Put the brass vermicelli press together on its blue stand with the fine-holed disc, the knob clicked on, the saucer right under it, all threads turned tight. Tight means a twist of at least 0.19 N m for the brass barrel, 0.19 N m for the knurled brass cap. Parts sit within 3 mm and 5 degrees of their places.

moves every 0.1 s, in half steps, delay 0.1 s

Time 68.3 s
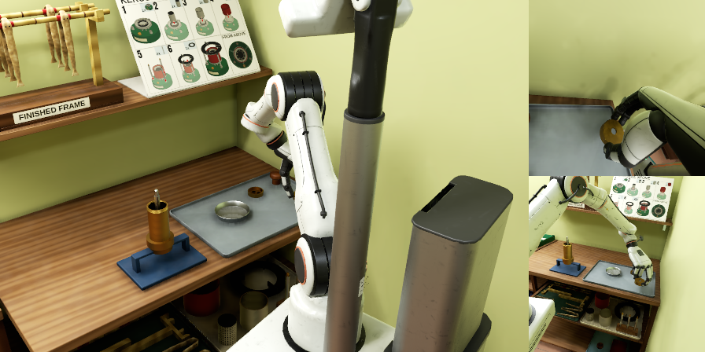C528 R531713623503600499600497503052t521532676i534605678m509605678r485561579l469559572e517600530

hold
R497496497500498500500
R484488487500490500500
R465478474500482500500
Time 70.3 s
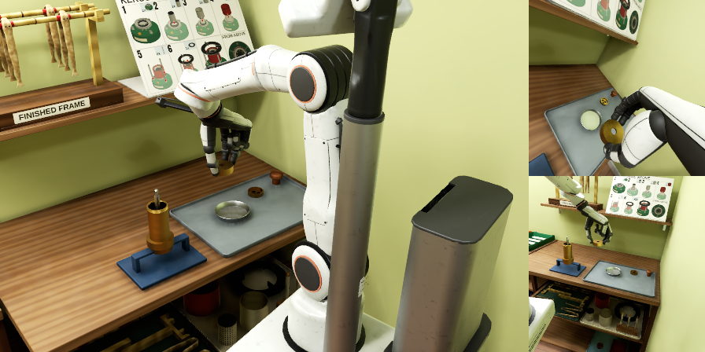C528 R469667581503600502535498594052t521532676i534605678m509605678r485561579l469559572e527572473

R420466437498448504500
R419474435497448503500
R418486432497448503500
R420496433498448504500
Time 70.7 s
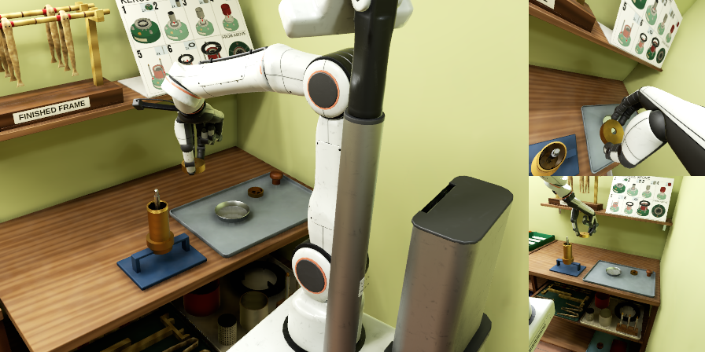C528 R451661567502600502496499600052t521532676i534605678m509605678r485561579l469559572e532572467

R430504441498454504500
R444510452497462503500
R457512464497472503500
R472512475498482504500
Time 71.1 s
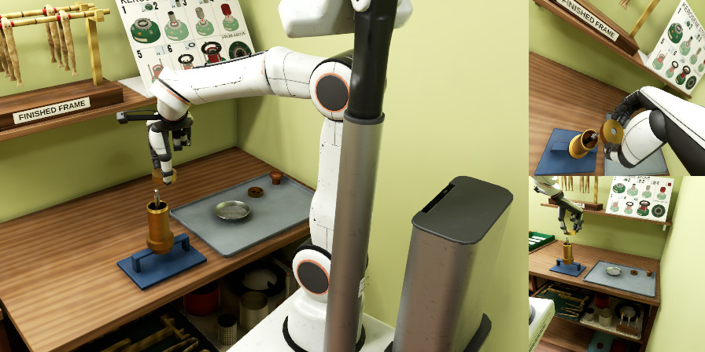C528 R437663555502600501464499593052t521532676i534605678m509605678r485561579l469559572e533572466

R486508487
hold
R501498503499500502500
hold
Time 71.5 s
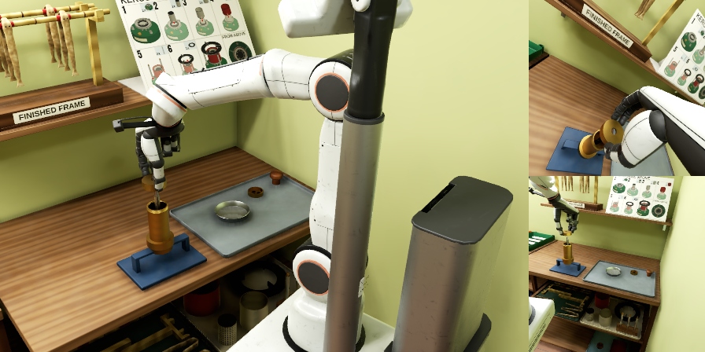C528 R434664553500600501459499591052t521532676i534605678m509605678r485561579l469559572e533572466

hold
R502504501
R504512502
R504518502
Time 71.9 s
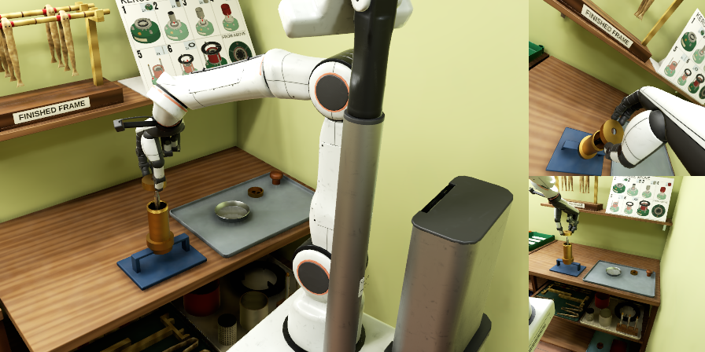C528 R434665553500600501459499591052t521532676i534605678m509605678r485561579l469559572e533572467

R502520501
R502522501
R502526501
R502532501
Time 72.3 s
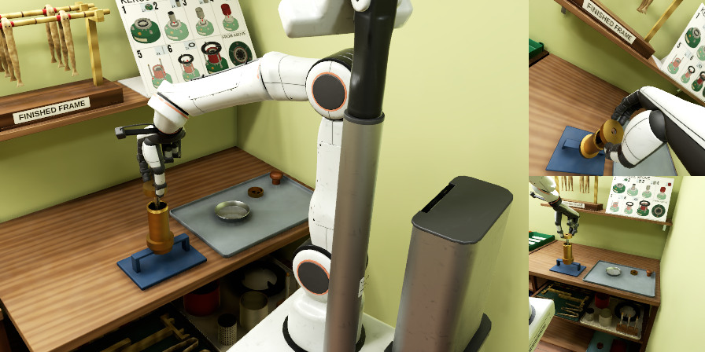C528 R434670553500600501459499591052t521532676i534605678m509605678r485561579l469559572e531572468

R501536498
R501534498
R503530499
R502520501
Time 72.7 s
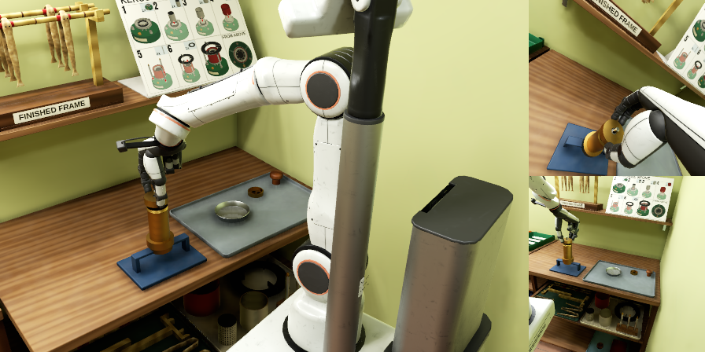C528 R434678553500600501459499591052t521532676i534605678m509605678r485561579l469559572e529572470

R503514499499502502500
R501508498500518500500
R500502500500538500500
R498500499500560500500
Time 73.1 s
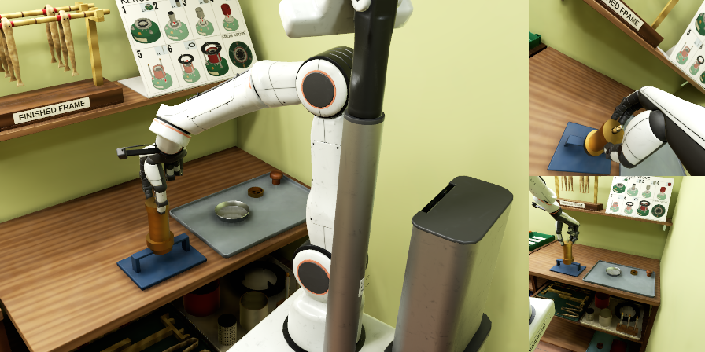C528 R434681553500600501468499595052t520531676i534605678m509605678r485561579l469559572e526572471

R498500499500578500500
R496500498501586498500
R496500498499590497500
R497500501499588497500
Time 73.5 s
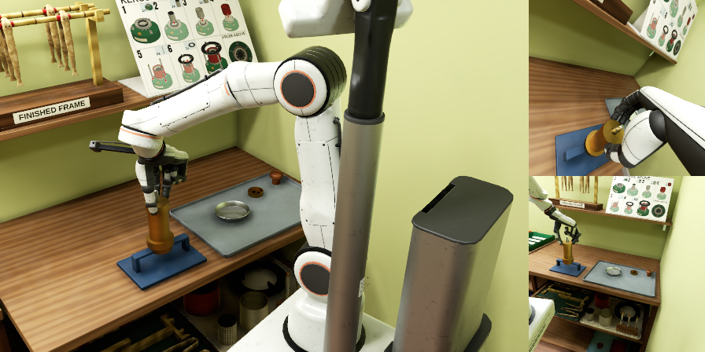C528 R434681553500600502526498597052t520531676i534605678m509605678r485561579l469559572e512575477

R497500501499588497500
R497500501498588499500
R497500501496586498500
R497500501496588498500t504519496
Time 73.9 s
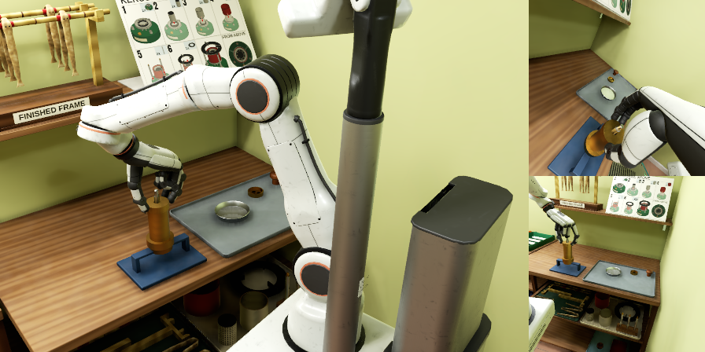C528 R434680553502600502580498560052t520531676i534605678m509605678r485561579l469559572e494583487

R497500501498588499500
R499500502498590499500
R499500502497588501500
R499500502497586501500
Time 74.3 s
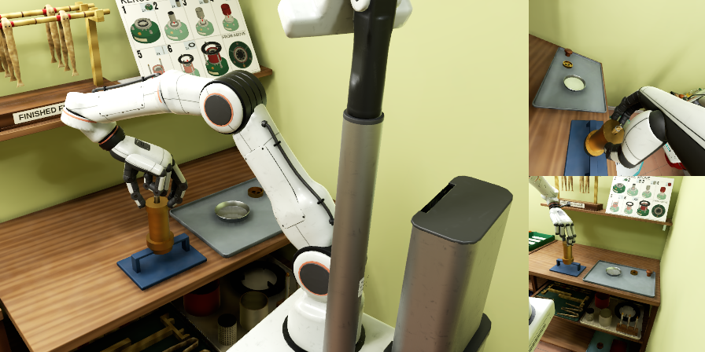C528 R433680554503600500600497498052t521532676i534605678m509605678r485561579l469559572e482594498

R501498503497586501500
R501500503497588501500
R501500503498588504500
R501498503498586504500
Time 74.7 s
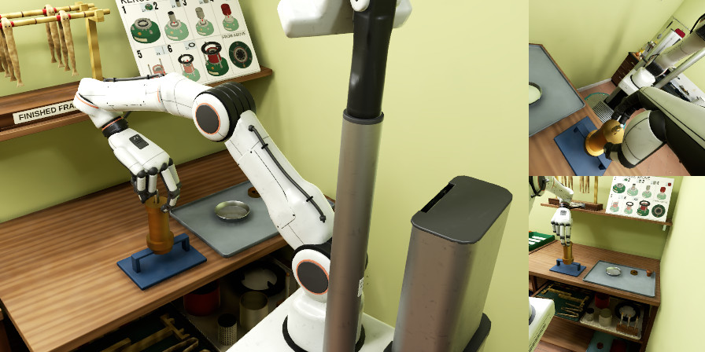C528 R433680554503600499578496437052t522532676i534606678m509605678r485561579l469559572e482601509

R503498503497584501500t501515497i499491499m500492498
R503500503497570501500t500506499i500497499m500497499
R502498501498550504500t500499500i500501500m500501500
R503498499500528504500i500501500m500501500
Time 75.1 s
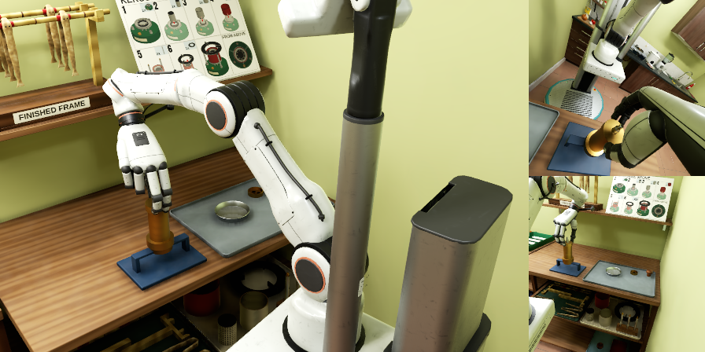C528 R433680554503600497532496406053t522532676i534606678m509606678r485561579l469559572e487600514

Rt500498500i500501500m500501500
R500498500499502502500t500498500i500502500m500502500
Rt500494500i500505500m500505500r500499501l500499501
Rt500494500i499504500m500504500r500498506l501498505
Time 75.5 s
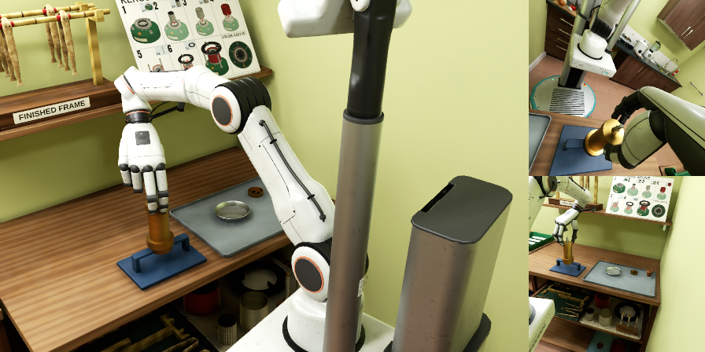C528 R433680554502600496524496403058t522529676i534609678m509608678r485561579l469559572e488600514

Rt500495500i499502500m500501500r500498505l501498504
Ri500499500r500498509l501498508
R503500499i500498500r500500506l501499505
R504500500r500500505l500500504
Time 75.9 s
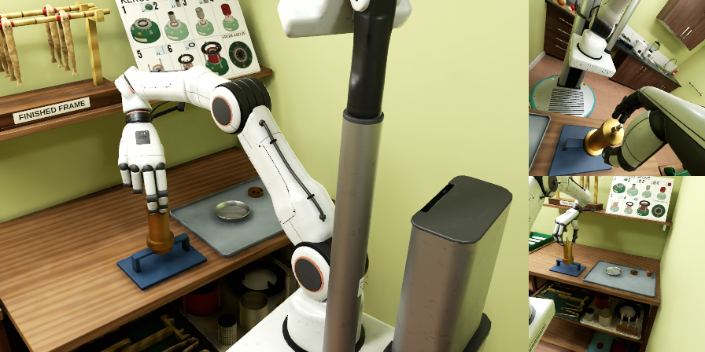C528 R433680554501600496524496403066t521523676i534611678m509610678r486558588l469556579e488600514

Rr500500503l501500502
Rr500500503l501500502
Rr500500502l501500502
Rr500499502l500500502
R503498499502492501500l500499502
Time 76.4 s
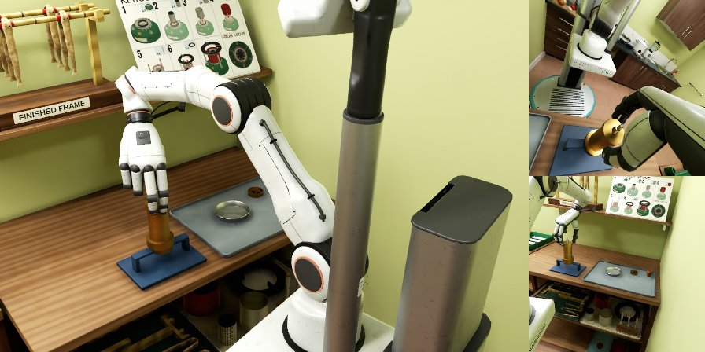C528 R433680555501600496524496403066t521523676i534610678m509610678r486558593l470556583e488600514

R501498498502474501500
R500500496500452500500
R501502494501432498500l501500500
R501502492501418498500
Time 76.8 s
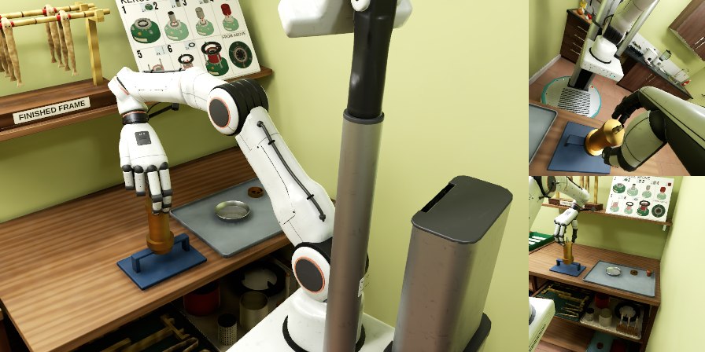C528 R433681554501600497549497413066t521523676i534610678m509610678r486557594l469555585e484601512

R501502492503414499500
R502502494503414499500
R502500496501412498500
R501498498502412496500
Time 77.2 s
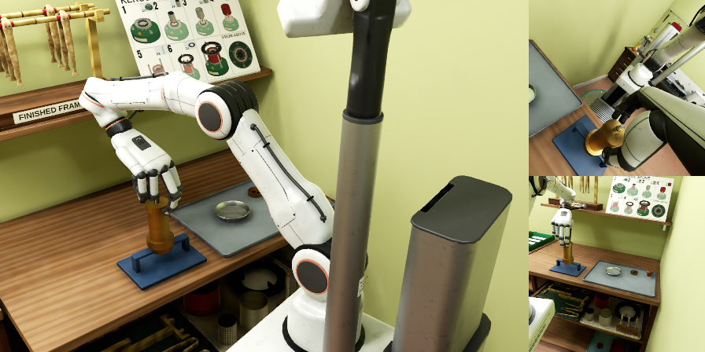C528 R433681553501600498592498460066t521523676i534610678m509610678r486557594l470555585e482597502

R501496498503412497500
R503496499503412499500
R503496499501412498500
R503498499501412498500
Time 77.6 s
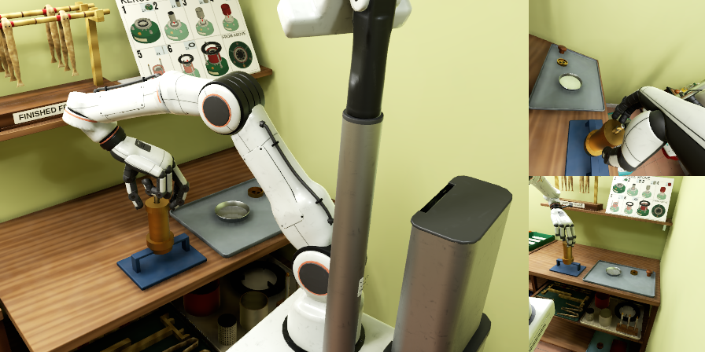C528 R434681554503600500597497525066t521523676i534610678m509610678r486557594l470555585e488587491

R502498496502412501500
R502496496502412501500
R503496499502414501500
R503498499502414501500
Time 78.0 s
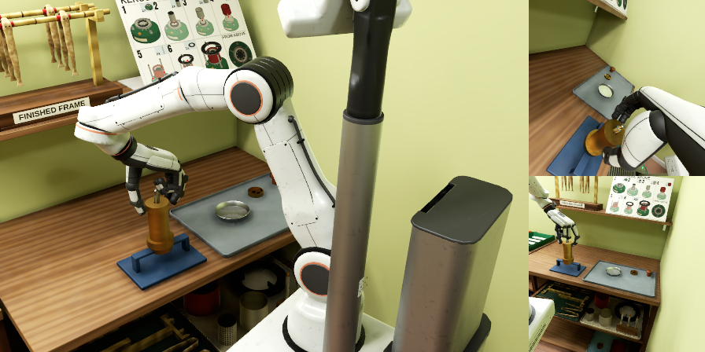C528 R434682554503600501561497579066t521523676i534610678m509610678r486557594l470555585e503578481

R503498499501412503500
R503496497501412503500
R503496497501414503500
R503496499501422503500t500505500i500495500m500495500
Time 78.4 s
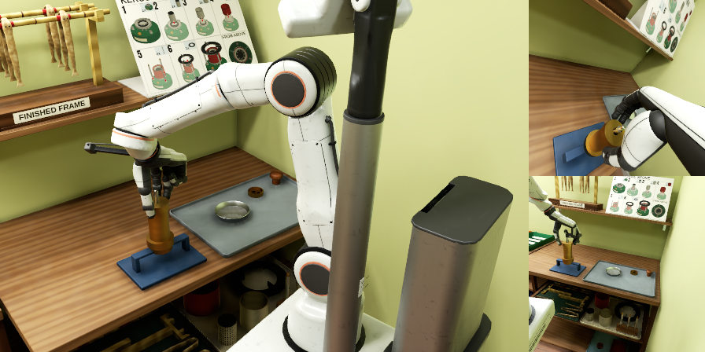C528 R434682553502600501500499600066t521523676i534610678m509610678r486557594l470555585e521573474

R503496499501438503500
R503496499500460504500i500495500m500495500
R502498501500482504500t500504500i500495500m500495500
R502498501501496503500i500499500m500500499
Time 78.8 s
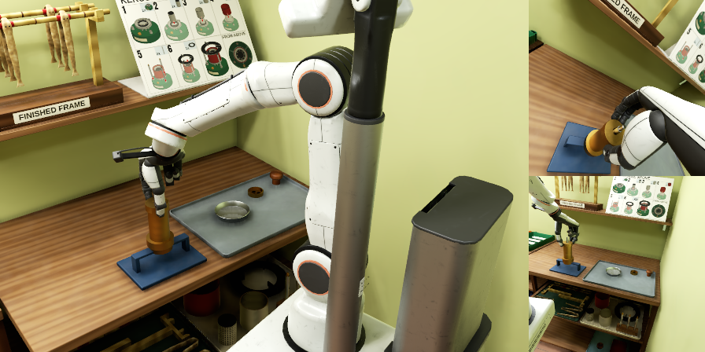C528 R434682553501600502460499592056t522528676i534605678m509605678r486557594l470555585e527572471

Rt500499500m500499500
R501498498500508500500t500506499i499496499m500496499r500500499l500500499
R500498500500526500500t501514497i499492498m500491498r500500496l501500496
R500500500500548500500t501521496i499489498m500489497
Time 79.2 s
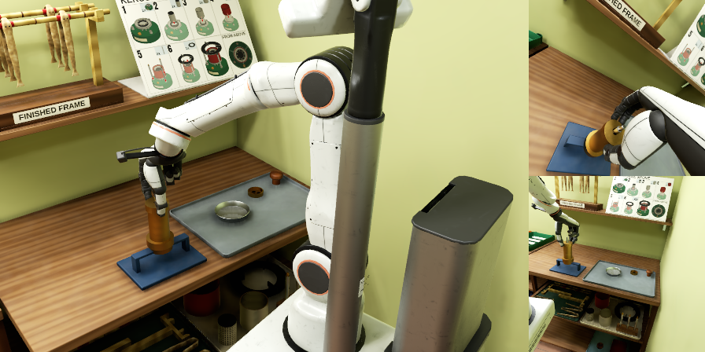C528 R434682553500600502464498593054t521529676i534604678m509605678r486557593l470555584e526572471

R501500498500570500500r500500496l501501496
R501500498500582500500i499489498m500489497r500500496l501501496
R500500500500586500500r500501496
R500500500499588497500t502519496r500501496l500501497
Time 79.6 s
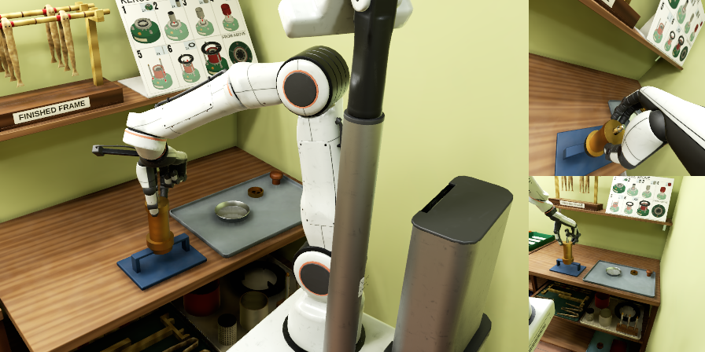C528 R434682553500600502516498599052t521530676i534603678m509604678r486557587l470556578e514575476

R500500500499588497500m499489497r500501496l500501497
R501500498498588499500
R501500498498588499500r500501496l500501497
R501500498498588499500
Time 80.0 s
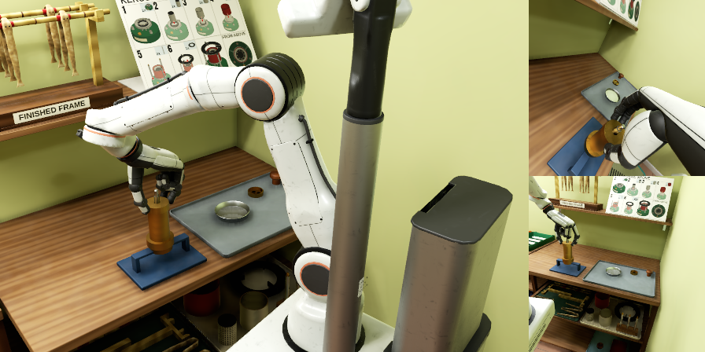C528 R434681554502600502574497568052t522530676i534603678m509603678r486558583l470558575e496582485

R501500498498588499500
R503500499498588499500r499502498l500501499
R503500499496588500500
R503500499497586501500
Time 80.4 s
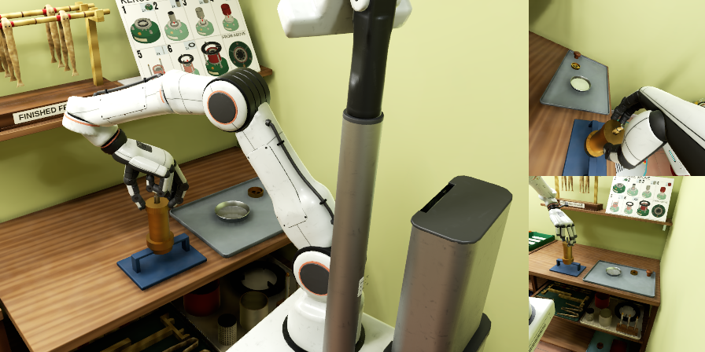C528 R434681554503600501600497507052t523530676i534603678m509603678r486559580l469559573e484593497

R503500499497586501500
R501500498497586501500
R501500498497586501500
R503500499498584504500
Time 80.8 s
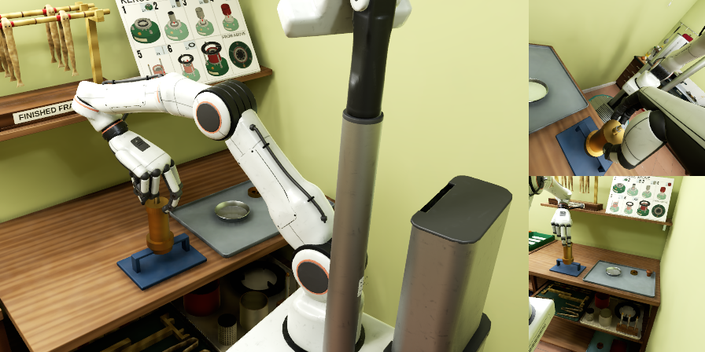C528 R433681554504600499583497444052t523530676i534603678m509603678r486560580l469559573e481601508

R503500499498582504500
R502500496498576504500t499512498i499494499m500494498
R502500496499560502500t500502500i500499500m500499500
R501500498499540502500t500499500i500501500m500501500
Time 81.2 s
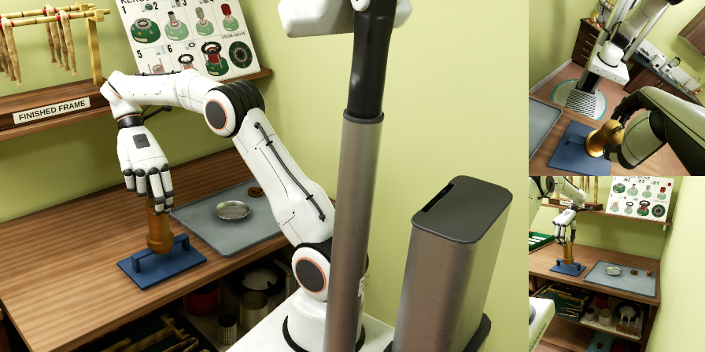C528 R433681554503600498532497405053t523529676i534603678m509602677r486560580l469559573e487600513

R501500498498518504500i500502500m500502500
R501500498500504504500t500499500i500503500m500503500
Rt500499500i500503500m500503500
Rt499496500i500505500m500505500r500499502l501498503
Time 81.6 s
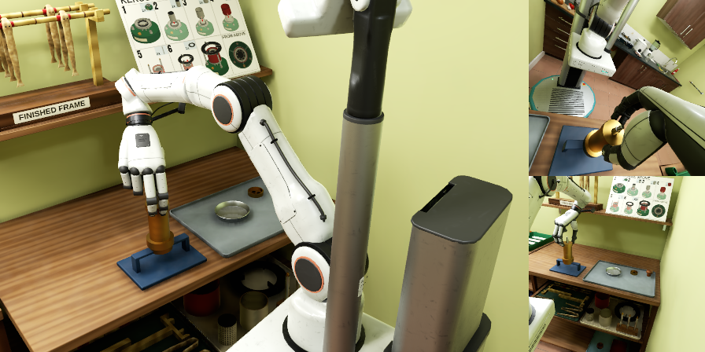C528 R433681553501600497523497403058t523526677i534605678m509605678r486560580l469559573e489598513

R503498499500498500500t498496500m500504500r500499505l501497504
Ri499502500m500503500r500499505l501497508
R503498499500496500500t499499500r500498509l500500505
R503500499500480500500r500499507l501499504
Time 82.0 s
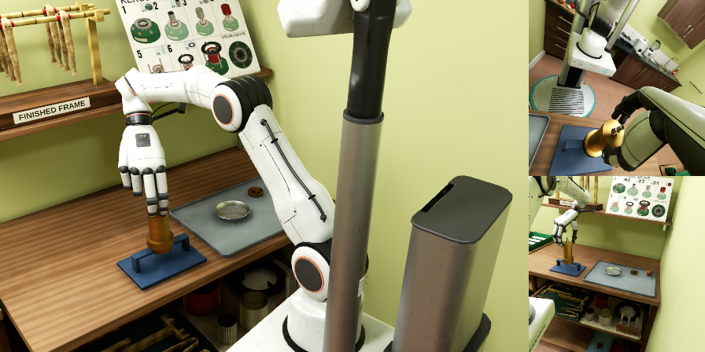C528 R433681553501600497524497403066t522522677i534610678m509610678r486558585l469556579e489599513

R503500499500460500500r500499507l501500502
R501498498500438500500r500500503l501500502
R502498501500422500500r500500502l500500503
R501500498501414498500
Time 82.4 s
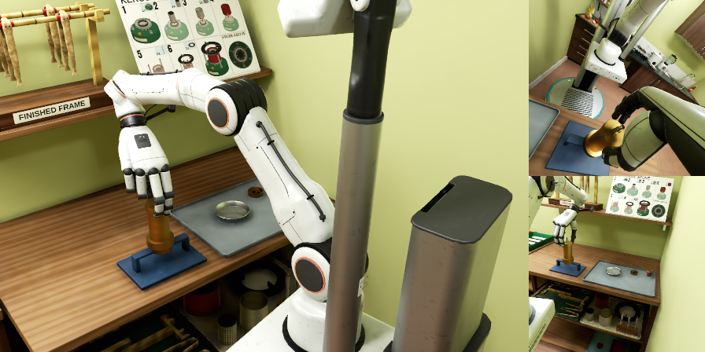C528 R433681553501600497557497418066t522522677i533610678m509610678r486557593l470556582e484600510

R501500498502412496500
R501498498502414496500
R503498497501414498500l501500501
R503496497503412499500
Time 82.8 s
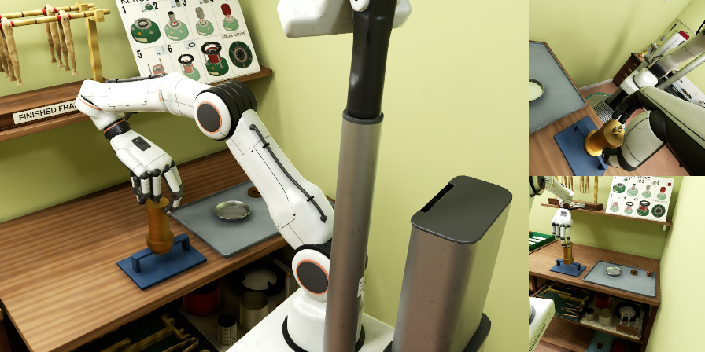C528 R434682554503600498595497469066t522522677i533610678m509610678r486557594l469556584e482596501

R503496499503410499500
R501496498501412498500
R501496498500412500500
R503496499502412501500
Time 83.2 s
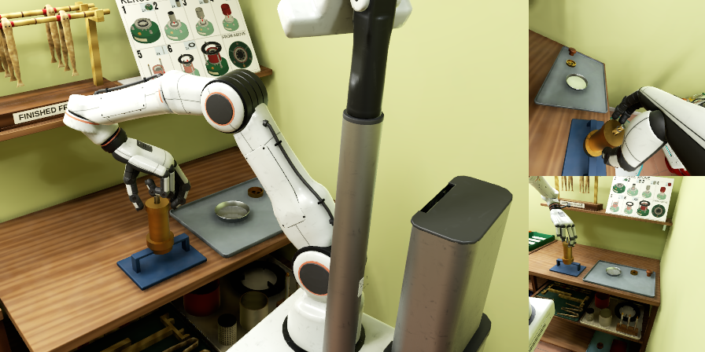C528 R434682554503600499594497535066t522522677i533610678m509610678r486557594l470556585e490586489

R503496499502414501500
R503496499502414501500
R503498499502412501500
R503498497501410503500
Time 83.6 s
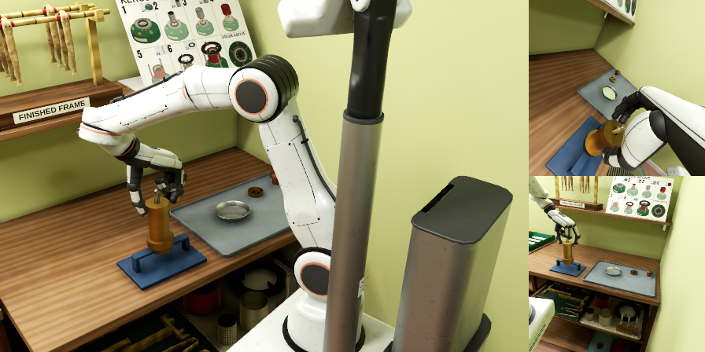C528 R434682554503600500553498585066t522522677i533610678m509610678r486557594l470556585e506577480

R503496497501412503500
R503496497501412503500
R503496497501416503500t500503500i500498500m500498500
R504496500500432504500t500505500i500496500m500495500
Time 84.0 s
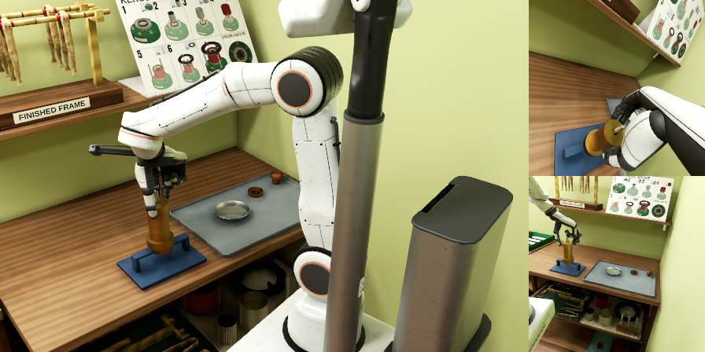C528 R434682553503600501489500599066t522522677i533609678m509610678r486557594l470556585e523573473

R504496502500450504500t500505500i500496500
R502496501501474503500t500504500i500496500m500496500
R502496501501492503500t500504500i500496500m500496500
Rt500504500i500501500m500500501
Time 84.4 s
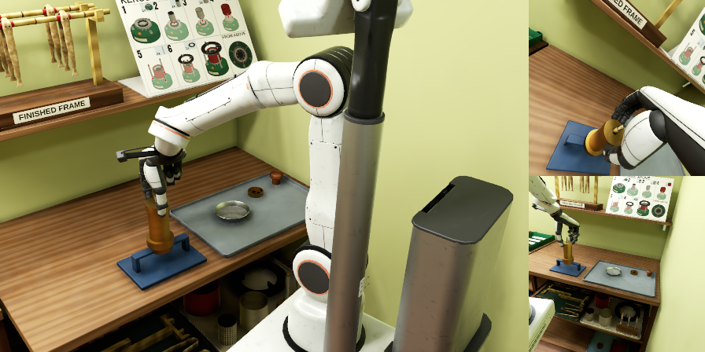C528 R434682553501600501459499591056t522528677i533605678m509605678r486557594l470556585e527572471

R501498498499504502500t500502500i500499500m500499500
R501498498500518500500t500510498i500495499m500495498r500500497l500500497
R500500500500538500500t501517497i499490499m500490497r500500496l501500496
R500500500500562500500t502520496i499490498m500490497r500500496
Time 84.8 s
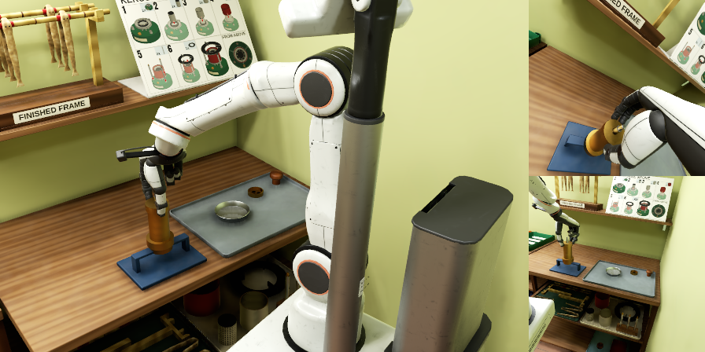C528 R434682553501600501468499595053t521530676i534605678m509604678r486557592l470556583e525572471

R500500500501580498500t502521496i499489498m500489497r500500496l501501496
R500500500501586498500m500489497r500500496
R500500500501588498500r500501496l501501497
R500500500501588498500r500501496l500501497
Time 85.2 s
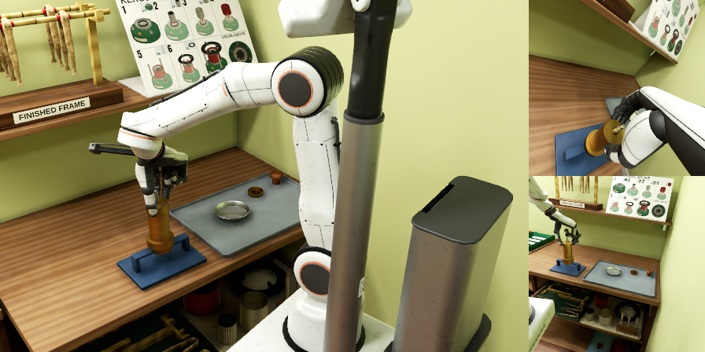C528 R434682553501600501526498597052t521530677i534603678m509603678r486557587l470557578e511575478

R500500500499586497500
R502500501499588497500t503521495r500501496l500501497
R502500501499588497500
R502500501499586497500r499501497l500501497
